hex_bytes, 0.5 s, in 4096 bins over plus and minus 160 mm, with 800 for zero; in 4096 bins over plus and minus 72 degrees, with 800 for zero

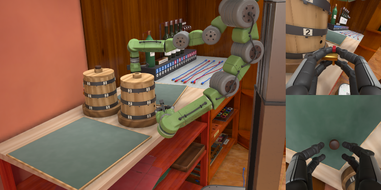R -71 553 1747, 0 100 0, 17 0 -99, 44, tips 18 -30 147, 18 30 146, -18 31 147, -18 -30 147. L 81 560 1299, 0 14 99, 98 -20 2, 2, tips 18 11 146, 18 -8 147, -18 -9 146, -18 10 146. Base. Camera 643, -2 34 94, 100 5 0

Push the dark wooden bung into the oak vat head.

7FD8008217FC805803A7F8008198008008008008007F08068008198008008047FD800800800FFF800800800800800800800800800800800800800800800
